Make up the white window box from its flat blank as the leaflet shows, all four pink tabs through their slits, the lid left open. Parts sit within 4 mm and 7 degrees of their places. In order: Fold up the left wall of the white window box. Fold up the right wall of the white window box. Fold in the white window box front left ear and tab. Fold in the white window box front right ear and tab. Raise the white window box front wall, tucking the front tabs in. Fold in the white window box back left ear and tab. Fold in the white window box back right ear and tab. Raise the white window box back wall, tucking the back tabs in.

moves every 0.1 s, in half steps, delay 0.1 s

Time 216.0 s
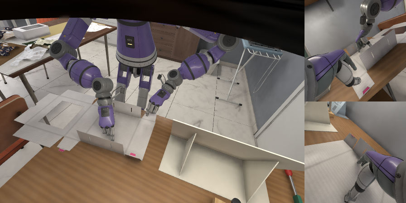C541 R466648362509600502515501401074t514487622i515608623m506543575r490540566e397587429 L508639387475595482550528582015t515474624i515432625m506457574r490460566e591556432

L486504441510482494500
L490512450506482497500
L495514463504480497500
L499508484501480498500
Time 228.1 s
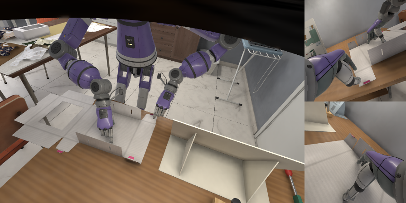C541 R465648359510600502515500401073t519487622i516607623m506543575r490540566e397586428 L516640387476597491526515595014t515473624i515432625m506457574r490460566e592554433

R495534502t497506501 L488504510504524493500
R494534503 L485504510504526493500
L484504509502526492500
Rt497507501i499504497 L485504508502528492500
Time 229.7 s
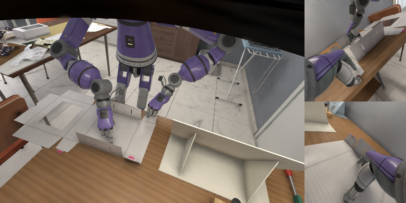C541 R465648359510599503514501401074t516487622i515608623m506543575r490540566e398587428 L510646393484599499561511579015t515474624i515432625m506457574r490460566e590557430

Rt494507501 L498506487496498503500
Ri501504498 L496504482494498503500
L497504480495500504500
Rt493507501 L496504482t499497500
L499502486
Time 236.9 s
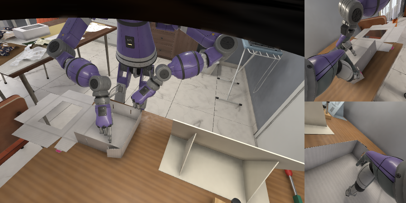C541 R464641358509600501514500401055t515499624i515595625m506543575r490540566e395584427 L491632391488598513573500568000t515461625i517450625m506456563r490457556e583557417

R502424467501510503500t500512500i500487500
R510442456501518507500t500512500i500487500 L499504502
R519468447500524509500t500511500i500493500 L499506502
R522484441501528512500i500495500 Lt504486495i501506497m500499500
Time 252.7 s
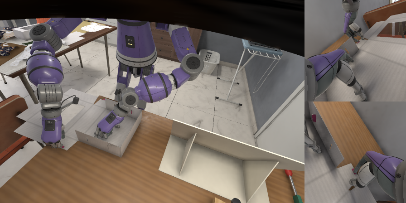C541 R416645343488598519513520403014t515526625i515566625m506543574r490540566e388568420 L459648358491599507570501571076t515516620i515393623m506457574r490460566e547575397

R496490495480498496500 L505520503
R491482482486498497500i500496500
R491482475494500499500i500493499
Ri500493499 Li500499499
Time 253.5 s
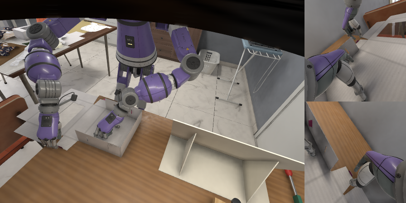C541 R414642340490599507514508401015t515526625i515569626m506543574r490540566e382568424 L459648358491599507570502571077t515517620i515393623m506457574r490460566e547575397

Li500505502
R499504497 Lt499500500i500508503
Li500509503
Li500511503
Li501512503
Li501512503
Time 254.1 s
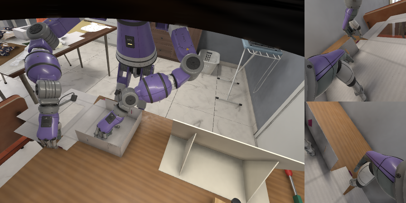C541 R414642340490599507514508401014t515526625i515567626m506543574r490540566e383568424 L459648358490599506570502571077t515518620i515395624m506457574r490460566e547575397

Li501513503
R499510497
R500524496504500500500
R501528498506500501500
R504520502506500501500 L508522506505500496500
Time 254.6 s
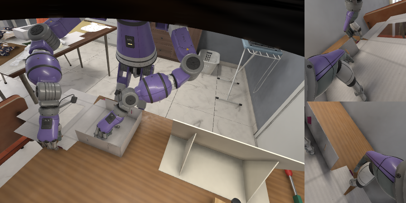C541 R414645339490599508514510401014t515526625i515567626m506543574r490540566e384569423 L459648358490599506570503571077t515518620i515397624m506457574r490460566e547575397

R504510509506500501500
R507506513508500502500 Lt498498501
R506506514e497494496
R504506514
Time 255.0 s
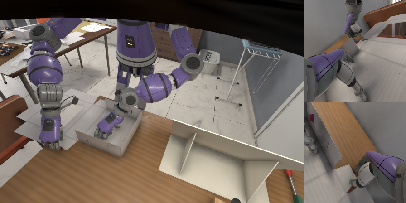C541 R415646341489599512514514402015t515526625i514568626m506543574r490540566e386569422 L459648358490599506570503571077t515518620i515397624m506457574r490460566e547575397

R502504510i501499499
R502500505503500499500 Li500512503
R501492503i501498499
R501484503
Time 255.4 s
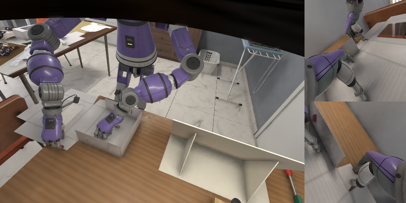C541 R415646343489599513514514402015t515526625i515569625m506543574r490540566e384568423 L459648358490599506570503571077t514519620i515397624m506457574r490460566e547575397

R503474506502500501500i500496500 Lt499497501
R504466509506500501500
R509458518511500501500i501494499
R513458527512502502500 Li501512503
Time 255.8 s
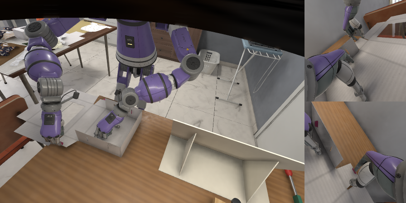C541 R416639344488598515513517402016t515526625i514570626m506543574r490540566e382566423 L459648358490599506570503571077t515518619i515397624m506457574r490460566e547575397

R503472506514502503500i501494499 Lt498497501
R490494463517500502500i501493499
R484520440520500501500
R490542450521502502500i500501500
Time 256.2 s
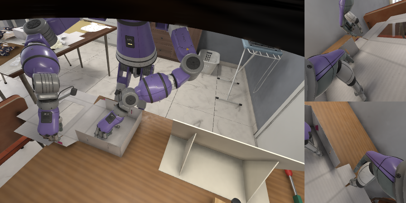C541 R415635343487596525512527404013t515526625i516564625m506543574r490540566e384563420 L459648358490599506570503571076t514518620i515397624m506457574r490460566e547575397

R496548478519502503500i499503501 Lt499498501
R504526509 Lt498498501
R510500532496500500500
R510482549485500499500i500501500e411492543
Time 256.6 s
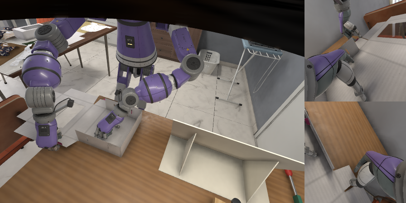C541 R415641341486593535511537408014t515526625i515567626m506543574r490540566e398565413 L459648358490599506570503571076t515518620i516397624m506457574r490460566e547575397

R515478558481498497500 Lt498497501
R520484565484498496500i501496499 L508522506
R522496569488498496500i501493499 Li500510502
R523512567493498496500i502490499
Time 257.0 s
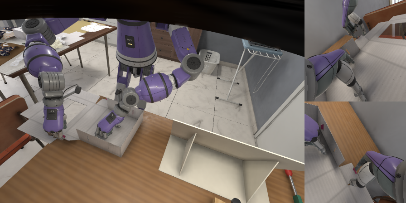C541 R418635350487597521512523403018t515526625i514574626m506543574r490540566e381563422 L459648358489599505570504571076t513519619i516399625m506457574r490460566e548575398

R517516554i501493499 Lt501497502
R511514535498500499500i501495499
R506512514 Lt502497501
R497498485i500498499
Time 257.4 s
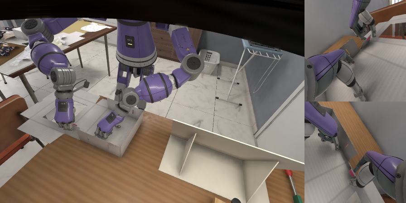C541 R421639361488598518513520403013t515526625i516565625m506543574r490540566e375566429 L459648358489599505570504571077t513520619i516399625m506457574r490460566e548575398

R492478473i500500499e503482486 Li499509502
R498456487498498499500i499502501e489472494 Lt502497502
R508450515496498495500i499503501 Lt502497502i499509502
R519470546493498492500i499503501
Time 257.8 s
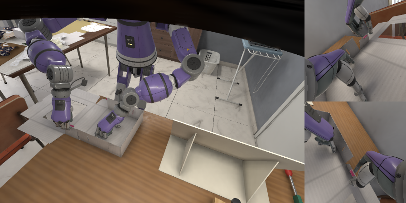C541 R421633358489598517514519403013t515526625i515565625m506543574r490540566e375563428 L459648358489599505571504571076t513519619i516400625m506457574r490460566e548576398

R525496568492496489500 Lt503497502
R532516580489494487500i500501500
R535522587488494484500
R539528593488496484500
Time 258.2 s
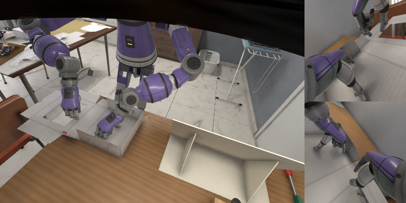C541 R427632373496599510518510402014t515526625i515567625m506543574r490540566e368564437 L459648358489599505571504571076t514519619i516400625m506457574r490460566e548575398

R539526593488496484500e478526563
R539526593488496484500e481524565
R536526589488496484500e486526565 Lt503497501
R532524576490496485500e492526557
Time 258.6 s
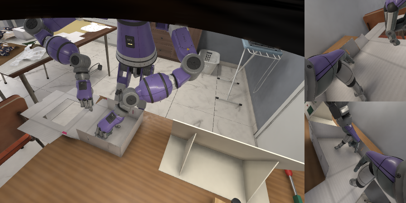C541 R434636389505600501521500402014t515526625i515567625m506543574r490540566e363570450 L459648358489599505571504571076t514519619i516400625m506457574r490460566e548575398

R525520559492498489500e494520545 Li499508501
R513510532 Lt503497502
R503504511499500497500
Li499509502
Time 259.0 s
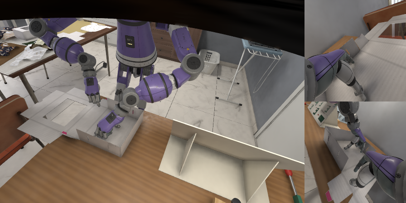C541 R440640402513599495522492403014t515526625i515567625m506543574r490540566e362574459 L459648358489599505571504571076t514519619i516399625m506457574r490460566e548575398

Li499510502
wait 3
R500502496
hold
R499500497
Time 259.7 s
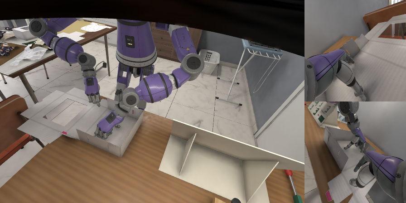C541 R440640402513599496522493403014t515526625i515567625m506543574r490540566e362574459 L459648358489599505571504571076t515519619i515399625m506457574r490460566e548575398

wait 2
L507522504
L507518504t502497501
L505514498
L499512481t502498501
L492510460t501499501i498509502
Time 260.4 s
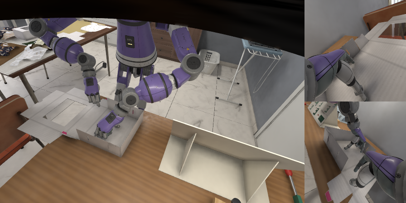C541 R440640402513599496522493403014t515526625i515567625m506543574r490540566e362574459 L459648358490599506571503571075t515518619i516400625m506457574r490460566e547575397

L486512441t500498502
L483514434t499497502
L484514440t499496502i498497499
L489514453i499494498
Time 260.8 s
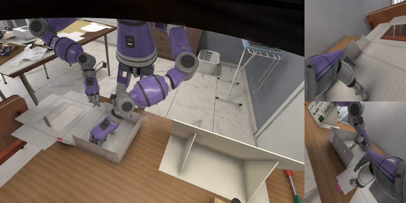C541 R440640402513599495522493403014t515526625i515567625m506543574r490540566e362573459 L455647347490599506571503571065t516515622i515412628m506457574r490460566e540573393

L496514473i498492498
Li499491498
Li499493499
Li499494499
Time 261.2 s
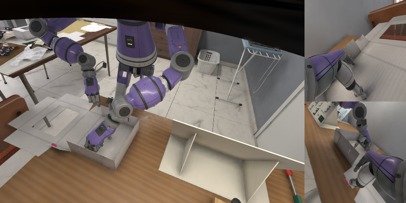C541 R440640402513599496522493403014t515526625i515567625m506543574r490540566e362574459 L453647342490599507570502571064t516512623i515408626m506457574r490460566e535572391

hold
Lt499501500i500495499
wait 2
Li500496499
hold
Li501497500
hold
Li501498500
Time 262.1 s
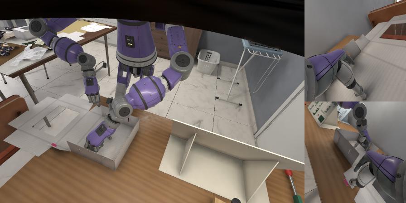C541 R440640401513599495522493403014t515526625i515567625m506543574r490540566e362573459 L454647342491599507570502571067t515512623i515404626m506457574r490460566e535572391

hold
Lt499500499i501497499
hold
hold
Lt499498500
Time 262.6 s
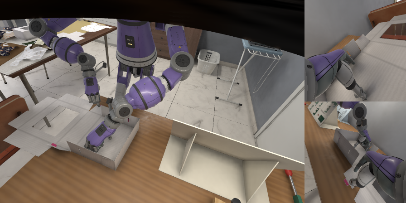C541 R440640401513599496522493403014t515526625i515567625m506543574r490540566e362573459 L454647342491599507570502571067t516513623i515404626m506457574r490460566e535572391

Lt499497501
Lt499496501i500498500
Lt500495502i500499500
Lt500494502
Lt500496501
Lt500497500
Li501500500
R499502497 B500500499
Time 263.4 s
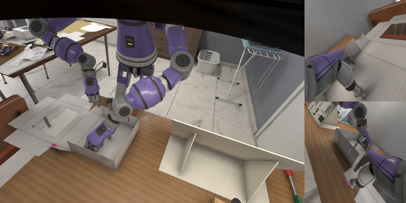C541 R440640402513599496522493403014t515526625i515567625m506543574r490540566e362573459 L454647342491599507570501571065t515510623i516403626m506457574r490460566e535572391

R497502496500498500500 L500510500i500501500 B499502498
L500510500503498499500t500498500 B499503496
R496500495500498500500 L503510499503496499500 B499505494
R494500494500496500500 B499506492
